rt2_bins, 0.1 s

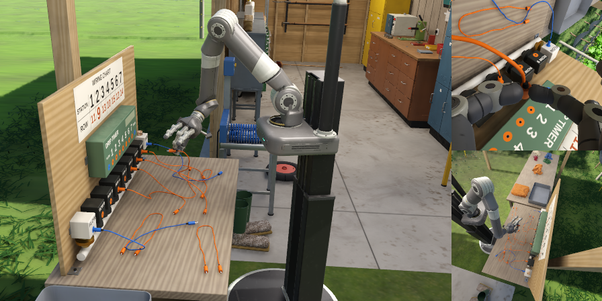R 520 -37 281, 57 62 -54, 5 63 78, 6, tips 0 -17 159, 30 94 176, 0 12 161, -30 94 176. Base. Camera 589 1739 1005, -15 -91 -38, -99 15 3

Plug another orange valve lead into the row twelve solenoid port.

0 138 124 108 120 127 122 255 128 128 128 128 128 128 128 128 128 128 128 128 128 128 128
